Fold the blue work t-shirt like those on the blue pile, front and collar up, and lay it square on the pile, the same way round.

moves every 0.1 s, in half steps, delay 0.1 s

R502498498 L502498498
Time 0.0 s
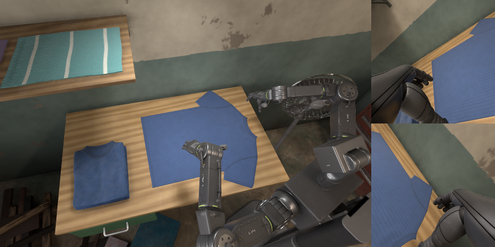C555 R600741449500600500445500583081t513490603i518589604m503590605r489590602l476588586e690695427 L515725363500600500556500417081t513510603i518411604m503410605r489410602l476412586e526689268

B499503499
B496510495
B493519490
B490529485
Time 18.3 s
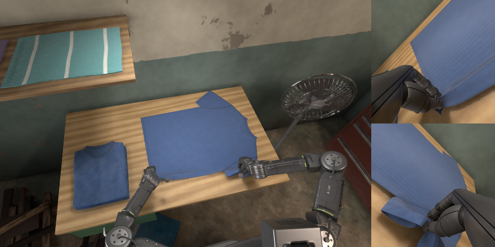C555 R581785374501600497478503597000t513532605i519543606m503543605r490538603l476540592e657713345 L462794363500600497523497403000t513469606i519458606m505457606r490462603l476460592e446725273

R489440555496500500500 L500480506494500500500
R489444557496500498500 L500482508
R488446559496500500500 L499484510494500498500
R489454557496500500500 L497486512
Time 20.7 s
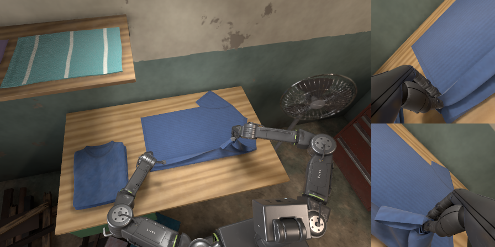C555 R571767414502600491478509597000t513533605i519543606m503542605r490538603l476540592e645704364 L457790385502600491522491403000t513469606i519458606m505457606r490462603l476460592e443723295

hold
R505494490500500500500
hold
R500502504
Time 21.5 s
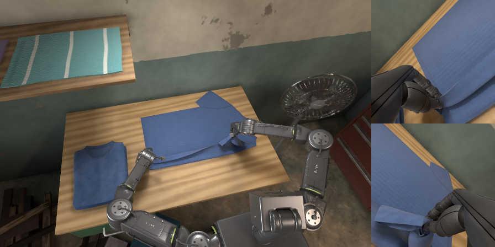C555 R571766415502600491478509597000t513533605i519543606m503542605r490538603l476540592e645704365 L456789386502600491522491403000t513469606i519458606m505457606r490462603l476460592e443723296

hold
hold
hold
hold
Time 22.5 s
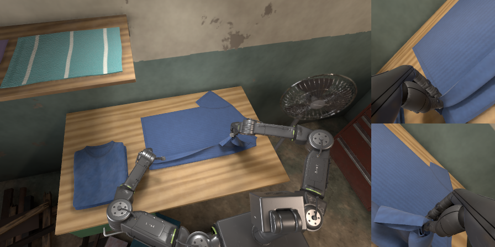C555 R571766415502600491478509597000t513533605i519543606m503542605r490538603l476540592e644704366 L456789386502600491523491403000t513469606i519458606m505457606r490462603l476460592e443723296

R494518536 L498500508490500497500
R491524546 L497502512488500497500
R491530554500500500500 L495504514484500497500
R491534558 L495504514482500497500
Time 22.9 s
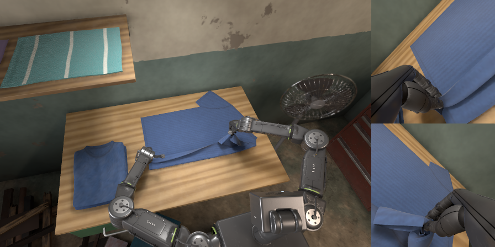C555 R570770422502600491478509597000t513533605i519543606m503542605r490538603l476540592e640707368 L456790388504599485522484404000t513469606i519458606m505457606r490462603l476460592e445723300

R488540561500500500500 L495504514480500497500
R488544563500500500500 L495506516480500497500
R488550561e445536517 L497508514478500495500
R491552558 L497508514478500495500
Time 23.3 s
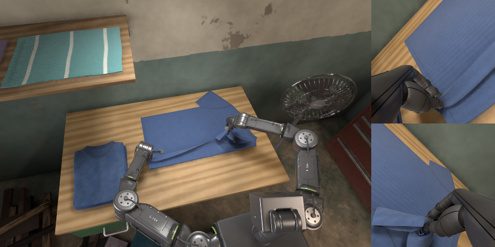C555 R568777433502599490478511597000t513533605i519543606m503542605r490538603l476540592e633713371 L455791390506596473522473406000t513469606i519458606m505457606r490462603l476460592e448724307

R491554554 L499510512478500495500
R493554550 L499512512480500497500
R493554544 L499512510480500497500
R494552538 L500512508482500497500
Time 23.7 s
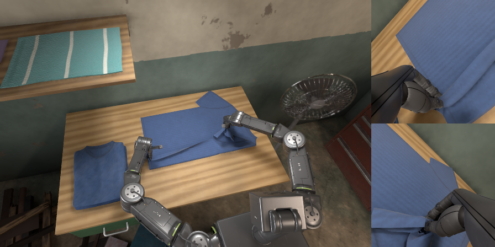C555 R566786441502599490478511597000t513533605i519543606m503542605r490538603l476540592e624720373 L454793392509592462521461410000t513468606i519458606m505457606r490462603l476460592e453725315

R496548532 L500512506484500497500
R496542526 L502512504486500497500
R497536520 L502510504488500497500
R499530514 L502508502490500497500
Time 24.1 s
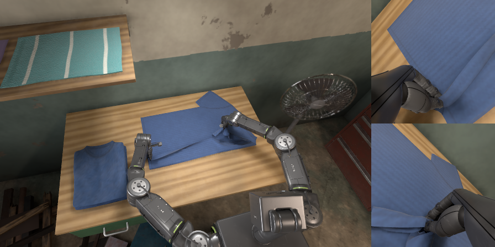C555 R565794447502599490478510597000t513533605i519543606m503542605r490538603l476540592e618726373 L454795393511588454520453414000t514468606i519458606m505457606r490462603l476460592e458728320

hold
hold
hold
hold
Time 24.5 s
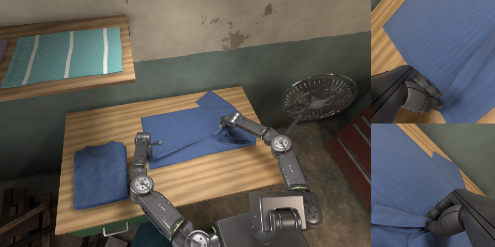C555 R565796448502599490478510597000t513533605i519543606m503542605r490538603l476540592e616728373 L454796394511587452519450416000t514468606i519458606m505457606r490462603l476460592e460728322

hold
R502500498
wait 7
Rt504531484i497481491m501493496r500501500l500501500 Lt503467483i497518491m499508495r500499500l500499501
Rt502515493i498496498m500504499r499506500l498507501 Lt501484492i499502498m499497498r499494500l497491502
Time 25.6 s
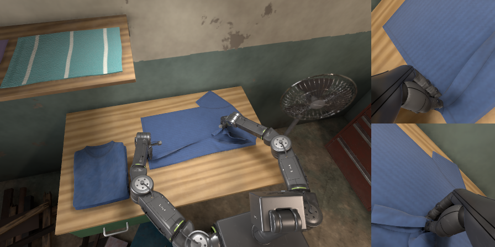C555 R565796448502600490478510597000t513533605i519543606m503542605r490538603l476540592e616729373 L454796394511587452520450415000t513468606i518458606m505457606r490462603l476460592e460728322

Rt500490499i500514500m500519501r499523501l498521501 Lt499508498i500484501m498483500r499477501l498479501
Rt500478500i500524500m500520501r498529501l500526500 Lt499522500i500477500m499480501r498471501l501474499
Rt501474500i499521499m500515500r500521500 Lt499525500i499479499m499484500r500479500
Rt500484500i499513499m500510499r501509498l502511499 Lt500516500m500489500r501491498
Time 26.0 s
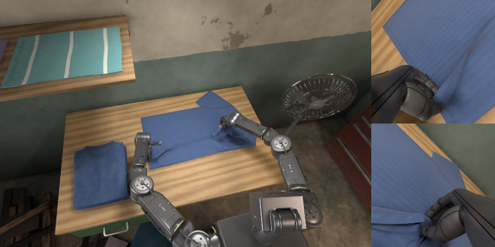C555 R565796448502600490478510597027t512521605i518561606m503560606r488563604l475562593e616729373 L454796394511587452520450416028t512480605i518439606m503440606r488437604l475437593e460728322

Ri500504499r502503499l502505499 Lt500505499i499496499r502497499l501496499
Rt500499500r501501499 Lm500497500r501499499
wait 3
L502498498
hold
hold
R500496496498500500500 L502498498
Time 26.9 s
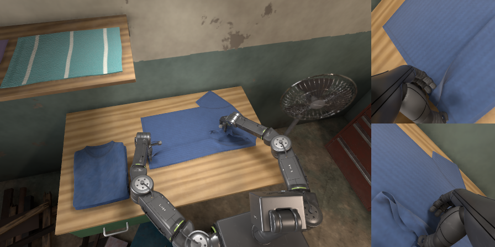C555 R565796448502600490478510597045t513511604i518568605m503568605r490568602l477570592e616729373 L454796394511587452520450416045t512489604i517432605m503432606r490432602l477430591e460729322

L502496500
hold
L502496500
R502496498 L502496502
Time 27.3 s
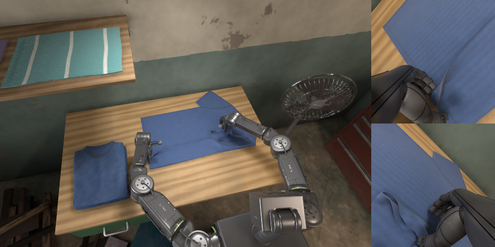C555 R565796448502599489478511597045t513511604i518568605m503568605r490568602l477570592e616729373 L454795394511587452520450416045t512489604i517432605m503432606r490432602l477430591e460729322

R502494500502500500500 L502494504506500502500
R500492504504500500500 L500490506510500503500
R500488508506500502500 L500486508514500503500
R499486510506500502500 L497484512514502503500
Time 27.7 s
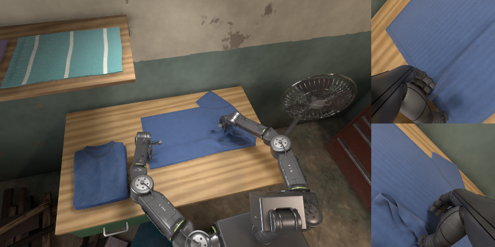C555 R565795449502600491478509597045t513511604i518568605m503568605r490568602l477570592e615728373 L454794396510589455520454413045t512489604i517432605m503432606r490432602l477430591e459728321

R499484512506500502500 L497482514514500503500
R499486512 L497482516512500503500
R499488512504500500500 L499484514510500503500
R500490508504500500500 L499488510508500502500
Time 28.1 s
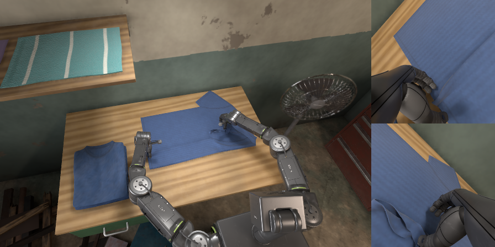C555 R564793451501600493478507597045t513511604i518568605m503568605r490568602l477570592e614728373 L453792398509592461520460411045t512489604i517432605m503432606r490432602l477430591e458727321

hold
hold
L502496498
hold
hold
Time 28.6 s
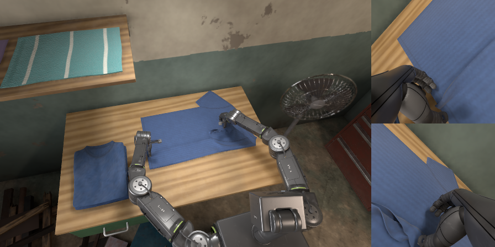C555 R564792452501600495478505597045t513511604i518568605m503568605r490568602l477570592e613728373 L453791399508593463521462410045t512489604i517432605m503432606r490432602l477430591e458727321

hold
hold
hold
R502498494
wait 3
R505496490502500500500 L500498496504500500500e498496496
